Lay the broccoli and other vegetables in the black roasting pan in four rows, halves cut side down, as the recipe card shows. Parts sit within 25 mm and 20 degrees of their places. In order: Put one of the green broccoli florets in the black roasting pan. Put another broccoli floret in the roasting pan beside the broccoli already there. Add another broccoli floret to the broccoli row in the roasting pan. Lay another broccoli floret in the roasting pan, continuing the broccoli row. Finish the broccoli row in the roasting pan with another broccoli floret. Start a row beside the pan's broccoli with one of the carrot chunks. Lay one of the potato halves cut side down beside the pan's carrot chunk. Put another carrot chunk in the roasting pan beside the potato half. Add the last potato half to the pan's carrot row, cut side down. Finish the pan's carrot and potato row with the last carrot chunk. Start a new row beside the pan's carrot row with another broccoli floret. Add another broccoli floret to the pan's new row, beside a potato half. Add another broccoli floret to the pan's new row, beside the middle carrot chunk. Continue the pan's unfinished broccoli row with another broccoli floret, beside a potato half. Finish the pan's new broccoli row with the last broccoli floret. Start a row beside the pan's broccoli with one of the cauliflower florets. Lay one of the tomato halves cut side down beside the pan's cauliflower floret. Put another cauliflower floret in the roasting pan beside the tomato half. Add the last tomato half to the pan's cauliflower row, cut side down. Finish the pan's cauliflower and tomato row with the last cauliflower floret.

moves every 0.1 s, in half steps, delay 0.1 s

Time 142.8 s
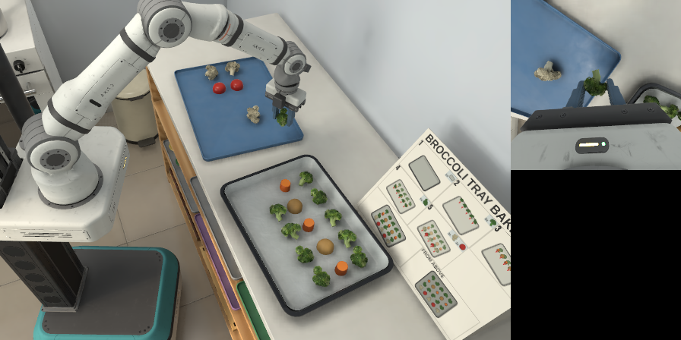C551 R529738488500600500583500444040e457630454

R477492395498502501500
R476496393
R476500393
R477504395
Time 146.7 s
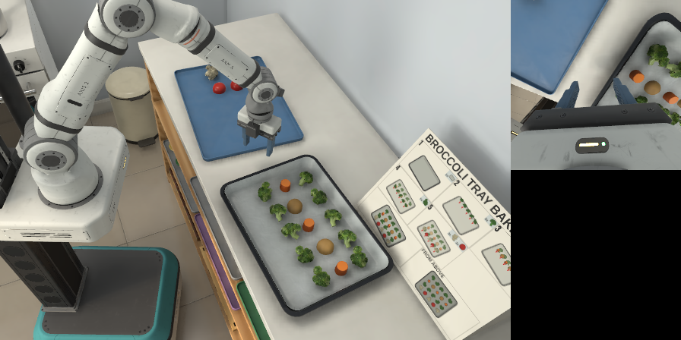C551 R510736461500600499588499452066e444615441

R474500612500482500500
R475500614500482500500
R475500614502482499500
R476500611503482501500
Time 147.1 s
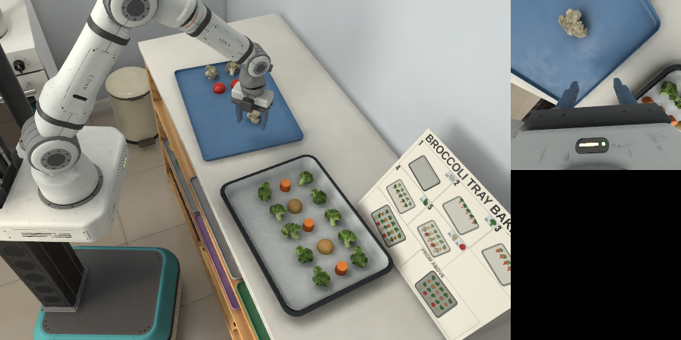C551 R505736485500600499593500464066e442617452

R476500611501482502500
R477500613500482500500
R475500614502482499500
R474500612502482499500
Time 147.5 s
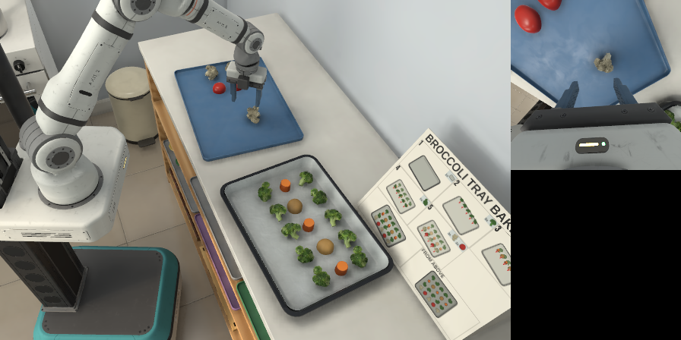C551 R500736509500600499597500477066e441622464

R476500611502482499500
R476500611501482502500
R477502613501482502500
R477506613502482499500
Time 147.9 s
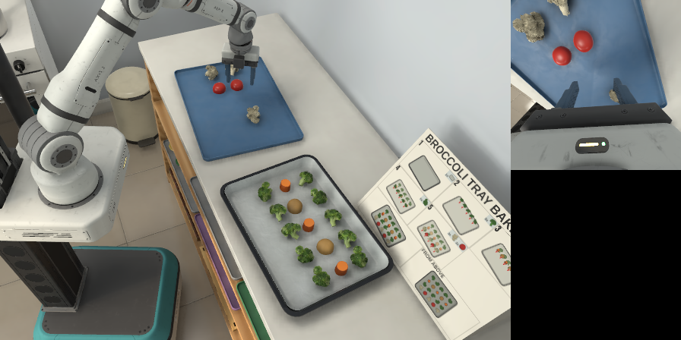C551 R495736533500600499600500491066e440629477

R476508611502482499500
R477514602502482499500
R479520593500482500500
R487520568500486500500
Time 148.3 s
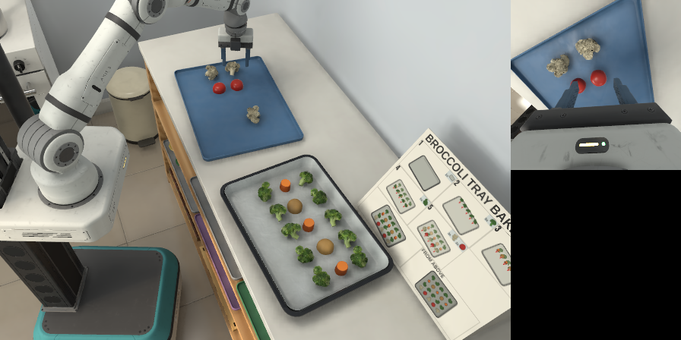C551 R490738557500600500600500504066e439641490

R491518542502490499500
R495512519502494499500
R497508508502496499500
hold
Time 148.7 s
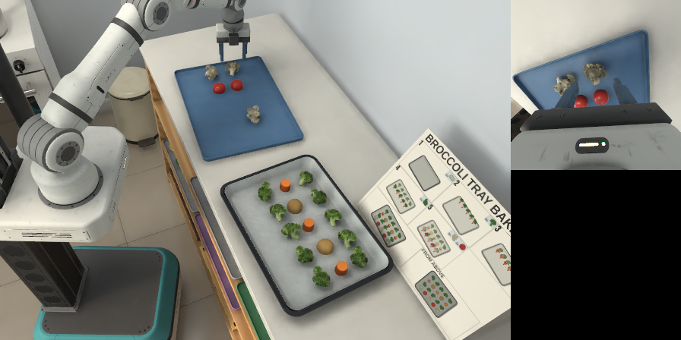C551 R488742567500600499599500512066e439650496

hold
hold
R498502505500496500500
R497508508500494500500
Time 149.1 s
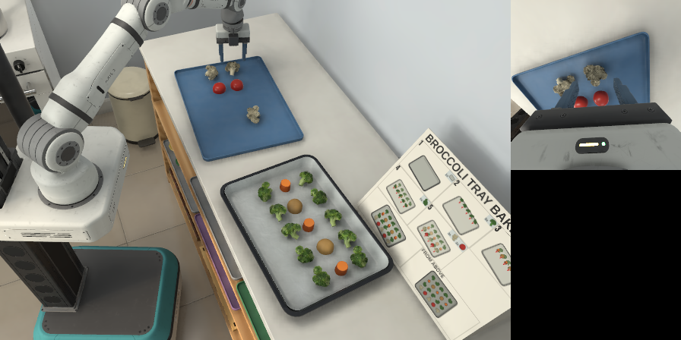C551 R488743568500600500599500513066e438650496

R497520508
R498534505
R499544503
R498546501
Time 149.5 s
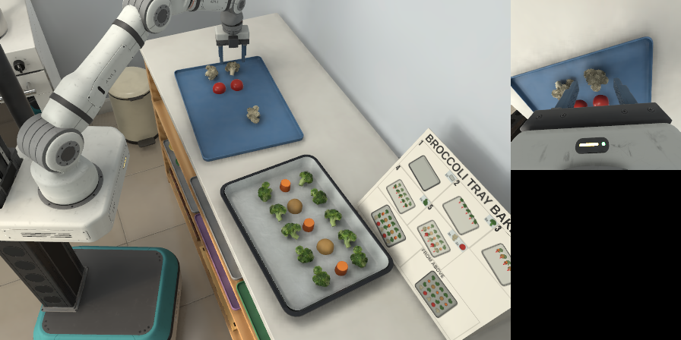C551 R487747569500600500599499516066e439653498

R500534500
R500522500500500500479
R500510500
hold
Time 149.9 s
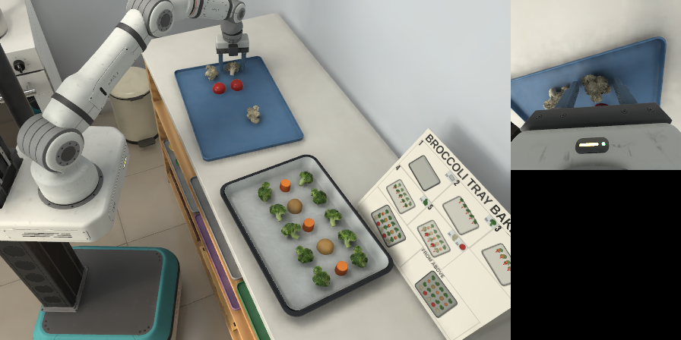C551 R487755569500600500599500516066e440657499

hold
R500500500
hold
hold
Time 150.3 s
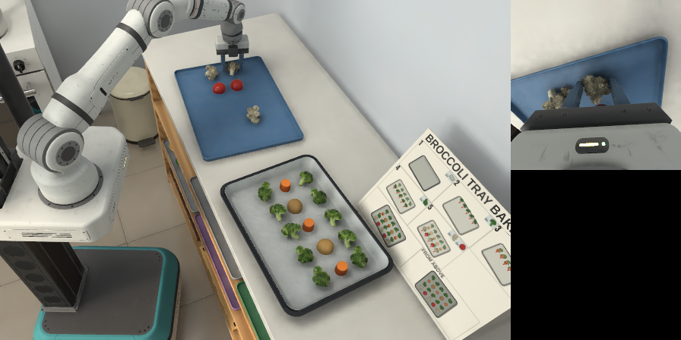C551 R487755569500600500599500516050e440657499

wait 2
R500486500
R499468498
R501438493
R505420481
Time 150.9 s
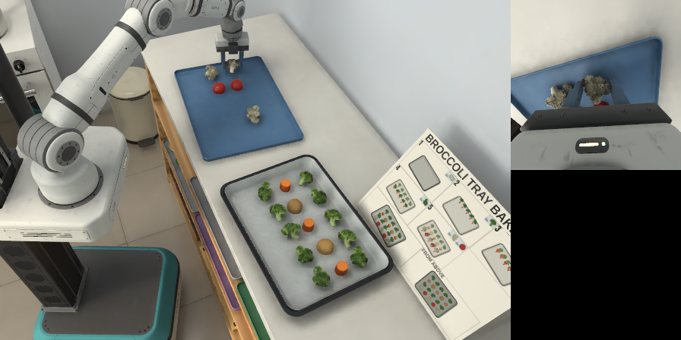C551 R487750569500600500599500516050e439655499

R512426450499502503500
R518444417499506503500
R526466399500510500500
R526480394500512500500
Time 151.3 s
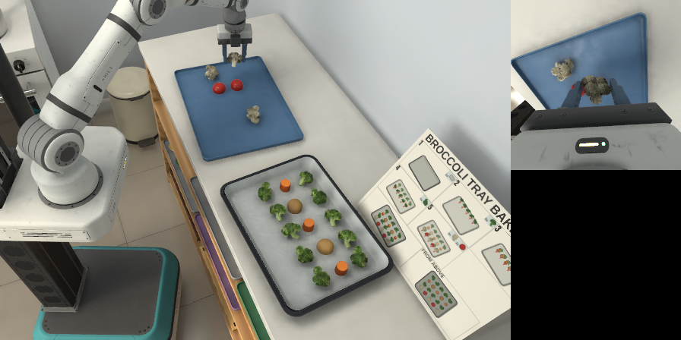C551 R490736557500600500599500513051e439642491

R525492393498512501500
R527498392498512501500
R527500392500514500500
R527500392499514498500
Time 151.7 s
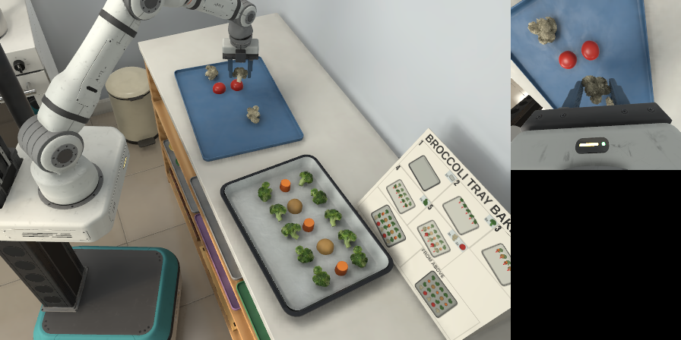C551 R496735533499600500600501504050e440630478

R527500392497512499500
R525500393498512501500
R525498393500514500500
R527498390500514500500
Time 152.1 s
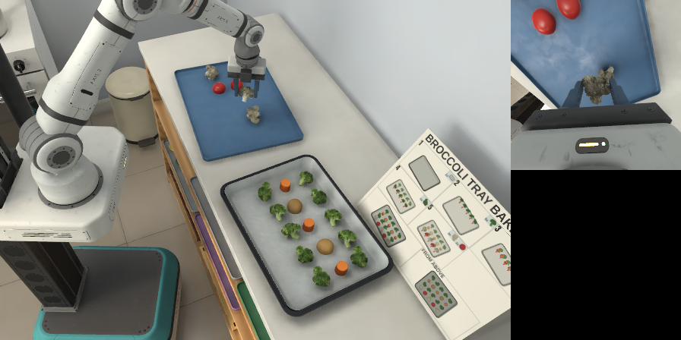C551 R501735510500600500600500494050e441622466

R527500390498514501500
R527500392498512501500
R527500392497512499500
R527498392499514498500
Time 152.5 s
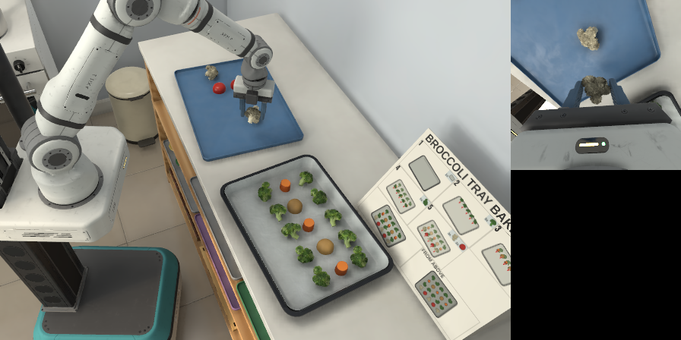C551 R507735487499600500599501484050e443618454

R525500393500514500500
R525500393498512501500
R527500390498512501500
R527498392500514500500
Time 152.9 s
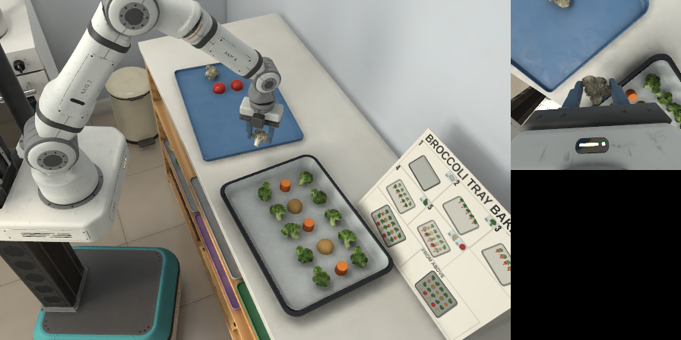C551 R512735464500600500597500475050e445616443

R527500392499514498500
R525500393497512499500
R525500391498512501500
R527498390500514500500
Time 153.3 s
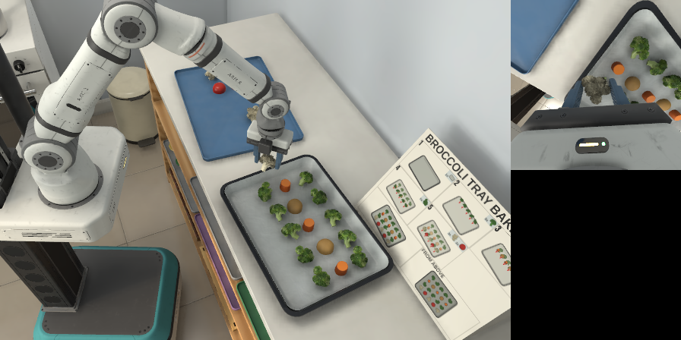C551 R518735441500600500594500465050e447616432

R527500390500514500500
R525500393497514499500
R525498393497512499500
R525498393500512500500
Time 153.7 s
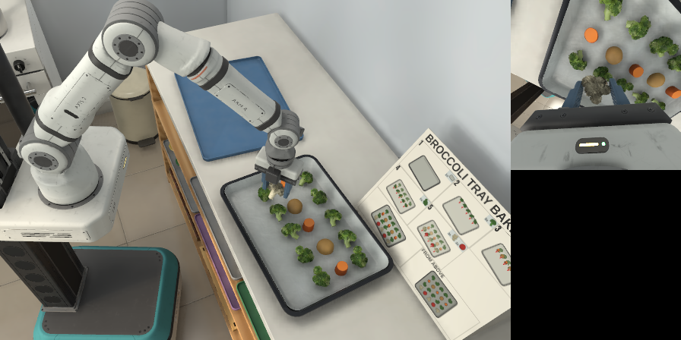C551 R523735418500600500590500456050e450617422

R527500392500514500500
R527500392499514498500
R525502391497512499500
R525504391498512501500
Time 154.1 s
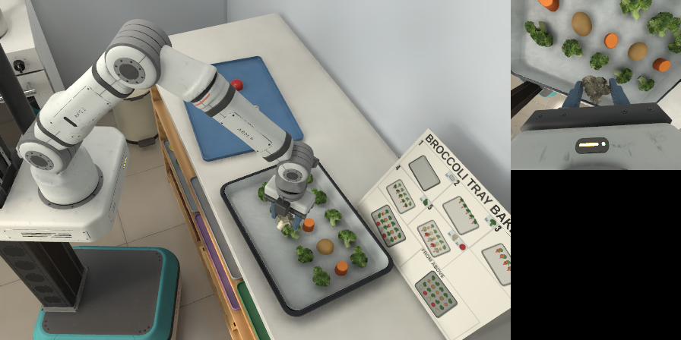C551 R529735391500600500585500447050e455623408

R525508393500514500500
R527512396500514500500
R523518407499510498500
R519522423497508499500
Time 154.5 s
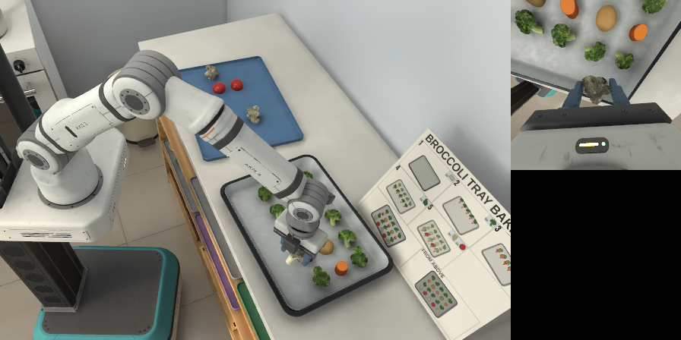C551 R535738370500600501579501439050e460631397

R511522448
R508518471500502500500
R504510488
hold
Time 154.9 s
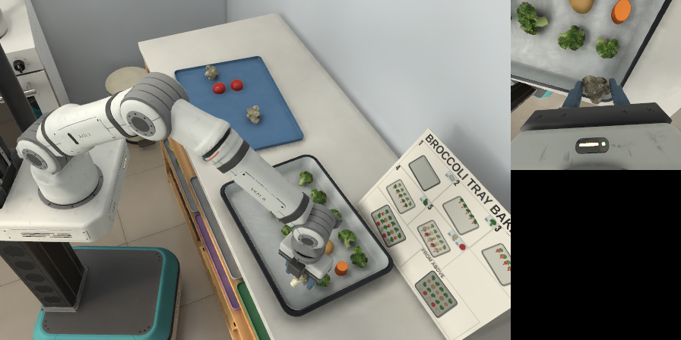C551 R537742362500600500578501437050e462635393

hold
hold
hold
hold
R498520501
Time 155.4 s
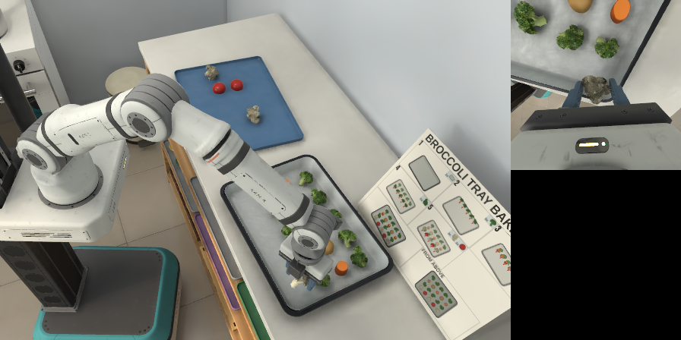C551 R537742362500600500578500437050e462636392

R499540503
R501552502
R502548499
R500538500
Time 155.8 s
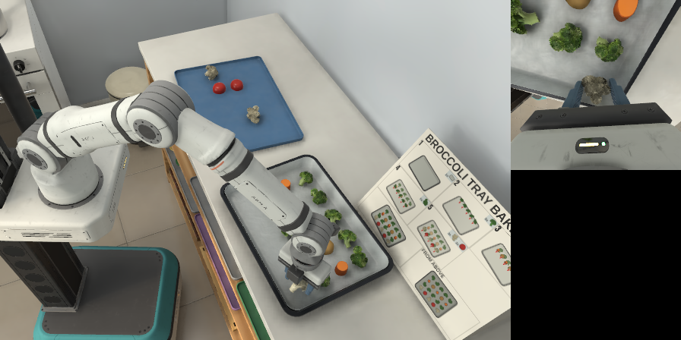C551 R537751362500600500578501437050e465640391

R500524500499500498510
R498514501500500500509
hold
hold
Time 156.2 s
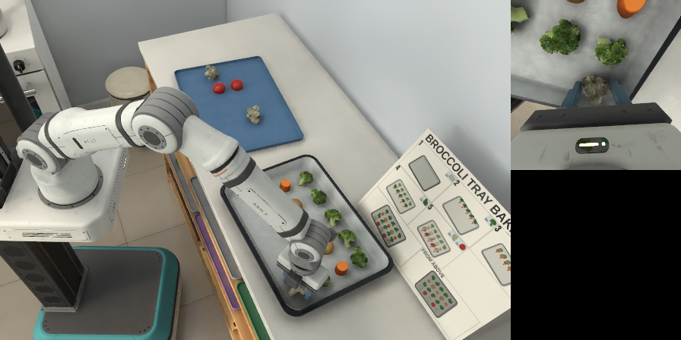C551 R536755362500600500578501437059e466642391

hold
hold
R500500500
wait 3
R500484500
R499466503
R497440510
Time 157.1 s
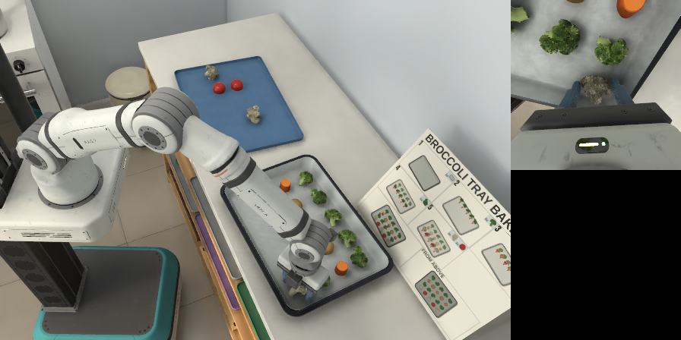C551 R537753362500600500578500437059e465640391

R492426523
R482430552
R472450580500498500500
R467470600
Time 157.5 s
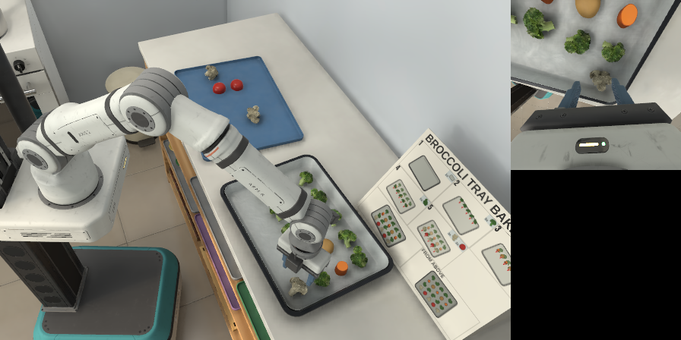C551 R534739370500600500578500437059e459629398

R466484602500496500500
R465494605
R465498605500496500500
R466500607
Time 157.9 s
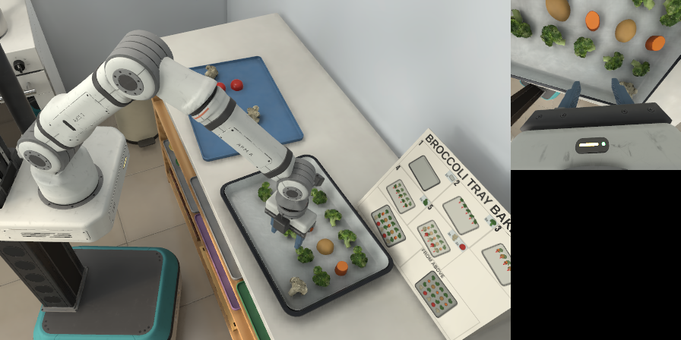C551 R527736392500600500580499439059e453621410

R465500605501496502500
R465500605
R465500605503496501500
R465500605
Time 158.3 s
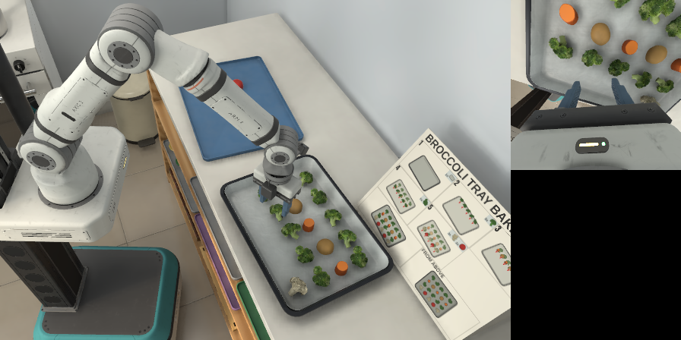C551 R520736412500600499581500441059e450617418

R465498605500496500500
R465500605500496500500
R466500607
R465500605503496501500
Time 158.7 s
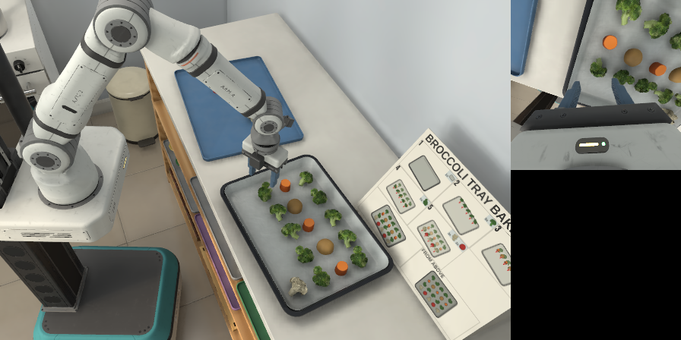C551 R513736434500600499582499443059e445614428

R465498605
R465498605500496500500
R466500607
R466500607501496502500
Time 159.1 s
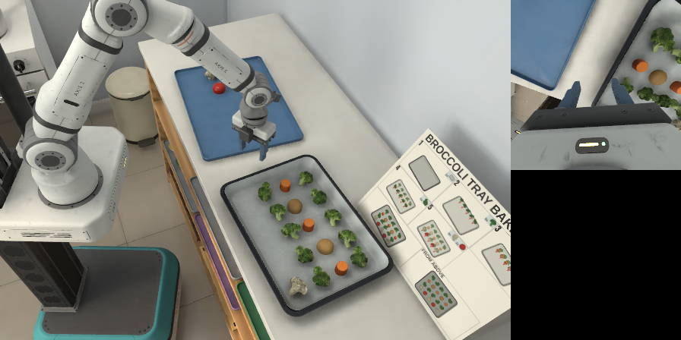C551 R506736457500600499584500446059e441612438

R465500605503496501500
R465500605
R465500605502496499500
R465500605
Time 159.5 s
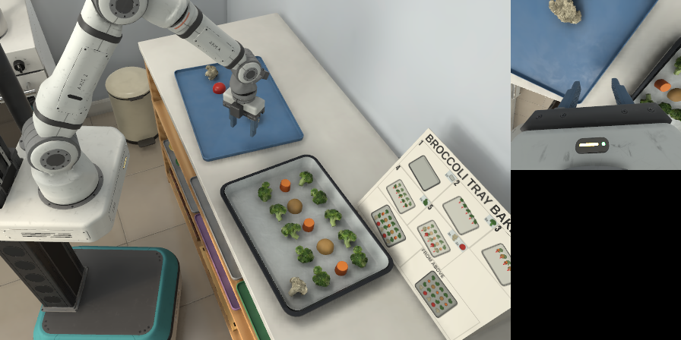C551 R497736482500600500585500448059e438614451

R465498605501496502500
R463500606501496502500
R465500605
R465502605500496500500
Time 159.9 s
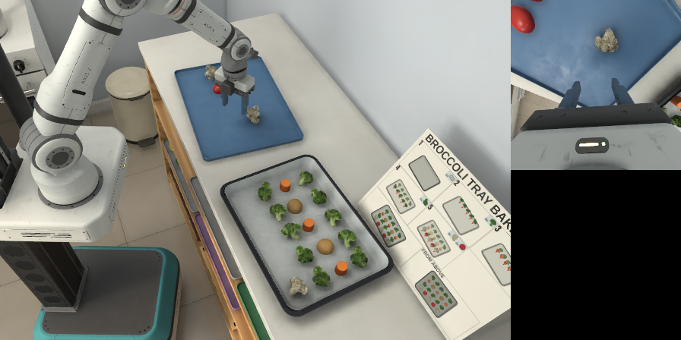C551 R491736502500600499587500450059e436616460

R465502605
R465506605502496499500
R466508602503496501500
R467514595
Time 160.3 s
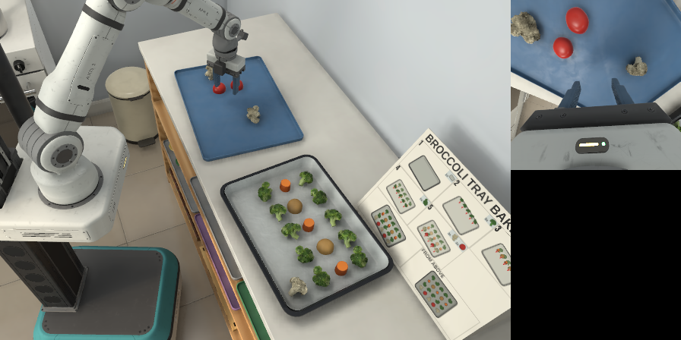C551 R484737524500600499588499452059e433621471

R471520583500498500500
R481520560502496499500
R489516537
R494510517
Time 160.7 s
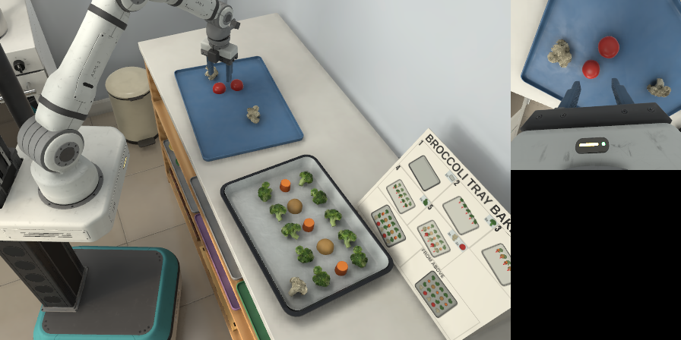C551 R478741542500600499589500454059e432628481

R497508508
R499502503500500500500
hold
hold
